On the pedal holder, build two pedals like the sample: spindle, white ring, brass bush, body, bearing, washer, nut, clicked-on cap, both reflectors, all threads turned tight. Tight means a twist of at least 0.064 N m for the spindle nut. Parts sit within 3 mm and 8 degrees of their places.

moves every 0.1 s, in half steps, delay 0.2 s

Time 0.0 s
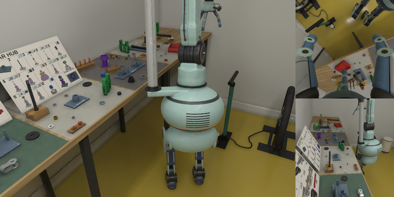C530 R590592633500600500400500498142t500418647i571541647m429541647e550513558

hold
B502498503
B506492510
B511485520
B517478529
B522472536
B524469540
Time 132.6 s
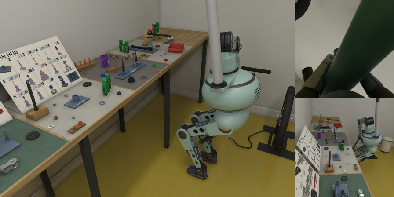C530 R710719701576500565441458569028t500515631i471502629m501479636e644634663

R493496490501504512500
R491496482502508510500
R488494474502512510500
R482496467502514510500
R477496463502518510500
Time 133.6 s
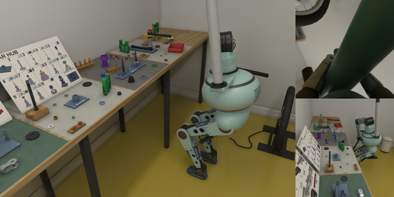C530 R701719687588501547458458580027t500515632i471502629m501479636e631634668

R464498455505526509500
R465498457505526509500
R465498462505524509500
R466498464505522509500
R469498468505520509500
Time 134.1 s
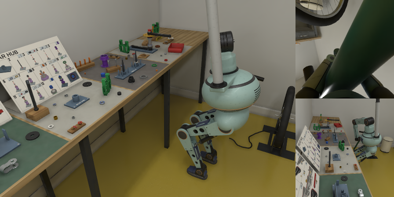C530 R692720674596501527476458588028t500516631i471502629m501479636e617635672

R474498475505518509500
R481496480505514509500
R484496486505510509500
R491496491507506508500
R495496496507504508500
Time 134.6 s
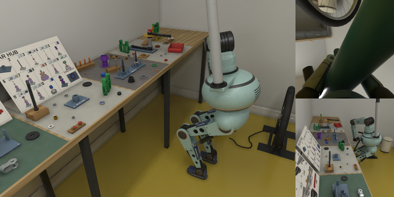C530 R685720666599502512490459591028t500515631i471502629m501479636e608634673

hold
R500496500508502506500
R500496500510500507500
R499496502510500507500
hold
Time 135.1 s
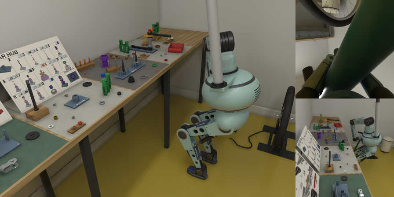C530 R684720666600501509492458591028t500515632i471502629m502479636e608635673

R500496500508500506500
hold
hold
R496496498507500508500
R494496495507502508500
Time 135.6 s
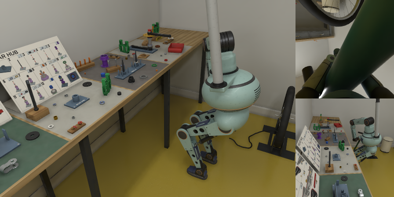C530 R684720666600501509492457590028t500516631i471502629m501479636e608635673

R489496490508506506500
R482498487508510506500
R475498482507514508500
R471498478507518508500
R467498476507520508500
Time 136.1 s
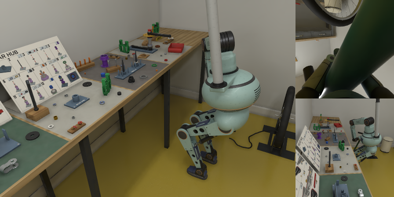C530 R681720663600501504497457590028t500515631i471502629m502479636e603635673

R463498474507522508500
R459498474507524508500
R455498473508526506500
R451500473508528506500
R451500473508530506500
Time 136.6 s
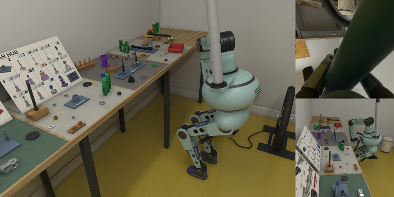C530 R671721655599501484515458589028t500515632i471502629m502479636e594635672

R447500476508532506500
R445500477508534506500
R447500477508534506500
R448500480509534504500
R446500484509534504500
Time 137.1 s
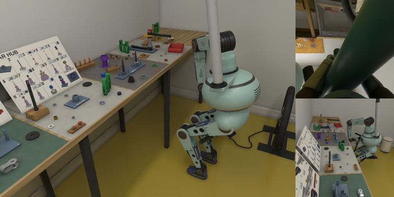C530 R656722647590502457539458582028t500516631i471502629m502479636e587635672

R447500486507534503500
R450500488508534502500
R453500492508534502500
R454500494510532502500
R458500496511530501500
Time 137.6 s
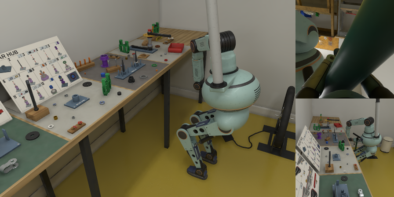C530 R641723642574502432563460567028t500516631i471502629m502479636e586637671

R463500498509530500500
R466500502509528500500
R469500501509526500500
R472498503507524499500
R479498503508520497500
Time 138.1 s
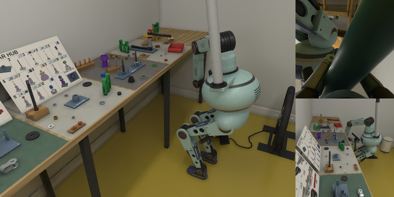C530 R630724641553503415579461548028t500515631i471502629m502478636e590640670

R480498504510518498500
R483498503510516498500
R488498503508512497500
R492498503509508495500
R495498502509506495500
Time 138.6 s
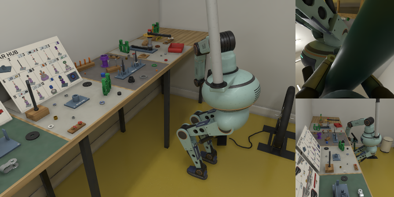C530 R624725641538502407586462534029t500516631i471502629m502478636e593643670

R497498501510504493500
R499496502510500489500
hold
R502496501510500492500
R502498501510500492500
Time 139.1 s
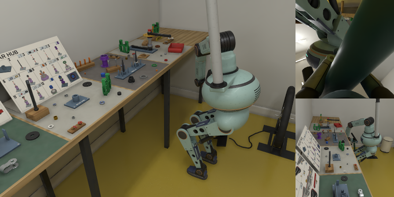C530 R622725642535501406586460531028t500516631i471502629m502478636e593644669

hold
hold
R507502494511500496500
R514510489512502497500
R517514486513502500500
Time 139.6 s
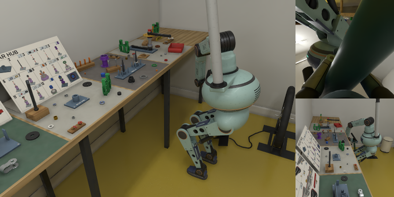C530 R623725641535501406585458531029t500516631i471502628m502478636e594644669

R517514486513502500500
R515510487513502500500
R511508490513502500500
R509508495
R505506498
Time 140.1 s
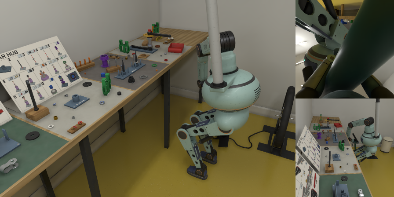C530 R627729637533507406588460528029t500516631i471502628m502478636e597643670

R505504503506500496500
R509502504
R516502508502502496500
R524500511498502499500
R529500513500500500500
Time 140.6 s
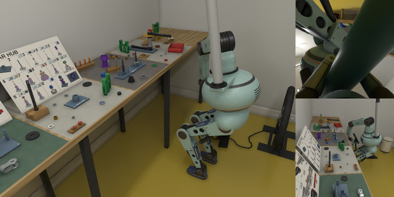C530 R629730637533511406588462526029t500516631i471502628m502478635e599641670

R533500515499500502500
R538500518497500503500
R541502517497500503500
R541502517499500502500
R541504517497500501500
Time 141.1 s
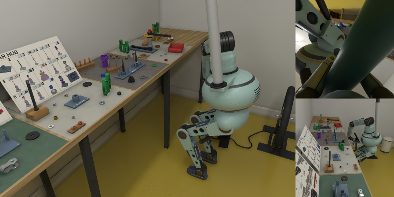C530 R638729641532510406591469527029t500516631i471502628m502478635e607643670

R539504516497498501500
R535504514497498501500
R530504512496500500500
R526506510498500499500
R518504508499498497500
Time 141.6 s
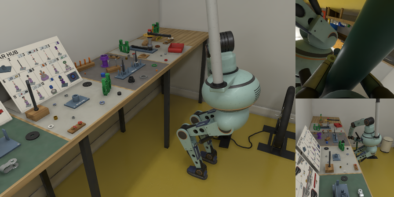C530 R649730645531510405593477528029t500516631i471502628m502478635e614647667

R511504505
R503504503498500495500
hold
hold
R498506499490498498500i494480482m531501472
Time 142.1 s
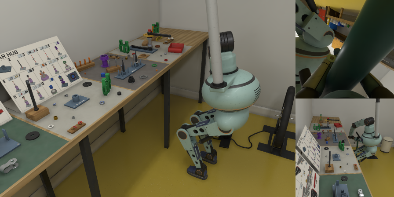C530 R653730646530511405594480528029t500516632i471502628m503478635e616648666

Rt500499500i502485492m524505482
Rt500480512i519497508m504513500
Rt500469516i540506518m485523510
Rt500468515i541507518m480528511
R498502499t500467513i538506517m481533511
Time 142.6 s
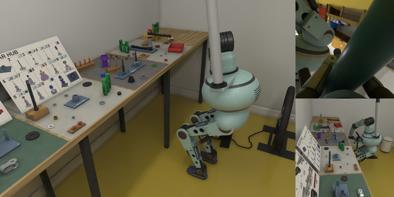C530 R653731646531508405594482529027t500515632i473503628m500478636e617651664

Rm489524504
Rt500496501i510501503m493516502
Rt500503498i504500501m498512500
Rt500503499m502507500
Rm504502500
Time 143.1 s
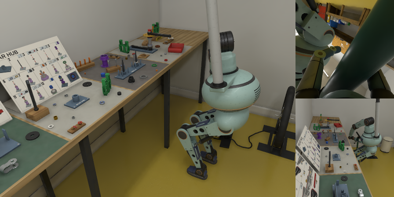C530 R653731646531507405594481529026t500481647i514509647m478516648e616653663

R500500500500498500500m504497500
R501500503497496501500m505495499
R503498503497492501500m505493499
R504498506497488501500m504493499
R507496508496486500500m503493499
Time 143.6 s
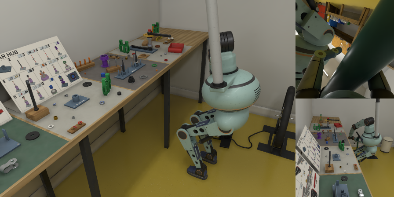C530 R653731647532505406593482531023t500483647i514509647m483518647e616654663

R509496509494484499500m503496499
R515498511493480501500m502496500
R518498513492476503500m501496500
R522498515492474503500m500496500
R524498515492474503500m499496500
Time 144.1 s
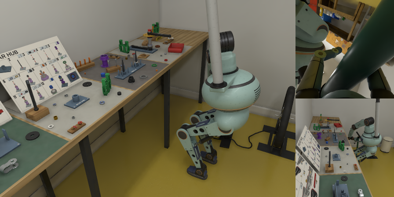C530 R656730649546501411588485545018t500483647i514509647m487511646e613654663

R526500516492474503500
R527502517494472504500m499498500
R527504517494470504500m499499500
R528504520494470504500
R529504518496470505500m499500500
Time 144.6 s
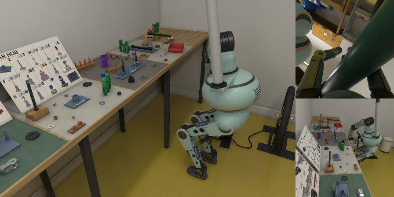C530 R664730654565498424575491565017t500483647i515509647m486507646e609654664

R527506517497472505500
R525506518497472505500
R522506519497474505500m499501500
R521506516498476504500
R520504514498478504500i501499499
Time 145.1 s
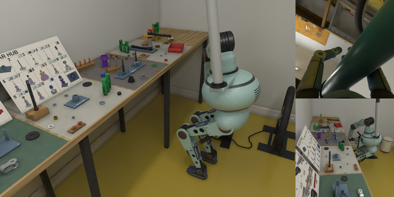C530 R672731659582498443557497582018t500483647i515509647m485508647e607651665

R515504511498482504500
R511504510498484504500
R508504506499488502500
R505502503i500499500
R504500502500496500500m501499500
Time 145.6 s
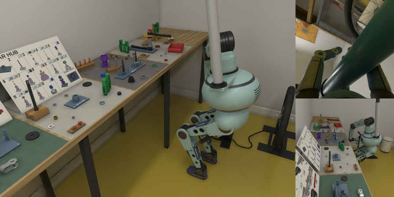C530 R677732663590500457543500590019t500483647i515509646m485509647e607650666

R502500501
hold
Ri500500501
Rt500494500i505503501m495503500
Rt500482500i517510500m482510499
Rt500471499i531518498m470518498
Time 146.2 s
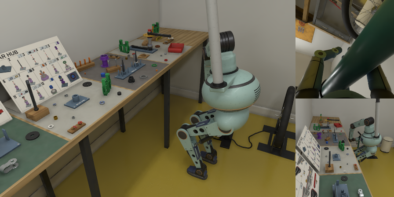C530 R677732663591500459541500591018t500483647i516508647m485508647e607650666

Rt500473499i526516499m475515499
Rt500483500i515509500m485509500
Rt500493500
hold
Ri499500500
